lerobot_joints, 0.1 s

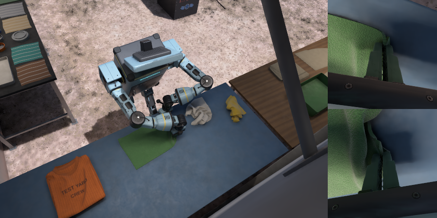R joints 97 0 -95 70 75 -87 74, 495 28 817, -1 -12 -99, 5 99 -12, 4. L joints 105 21 -113 124 66 -66 111, 312 37 818, 1 -12 -99, -5 99 -12, 4. Torso joints 442. Base. Camera 1053 -529 2323, -45 34 -83, 53 85 6
{"right_j1.pos": 96.6, "right_j2.pos": 0.4, "right_j3.pos": -94.6, "right_j4.pos": 69.8, "right_j5.pos": 74.6, "right_j6.pos": -86.6, "right_j7.pos": 74.4, "right_grip.pos": 4, "left_j1.pos": 105.4, "left_j2.pos": 21.4, "left_j3.pos": -113.3, "left_j4.pos": 124.0, "left_j5.pos": 66.2, "left_j6.pos": -66.5, "left_j7.pos": 111.3, "left_grip.pos": 4, "t1.pos": 441.6, "forward.pos": 0.0, "left.pos": 0.0, "turn_left.pos": 0.0}

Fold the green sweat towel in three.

{"right_j1.pos": 97.0, "right_j2.pos": -1.3, "right_j3.pos": -92.7, "right_j4.pos": 65.4, "right_j5.pos": 75.5, "right_j6.pos": -87.5, "right_j7.pos": 78.1, "right_grip.pos": 3, "left_j1.pos": 106.6, "left_j2.pos": 20.9, "left_j3.pos": -112.4, "left_j4.pos": 124.8, "left_j5.pos": 68.2, "left_j6.pos": -68.1, "left_j7.pos": 111.7, "left_grip.pos": 6, "t1.pos": 441.7, "forward.pos": 0.0, "left.pos": -0.1, "turn_left.pos": 0.0}
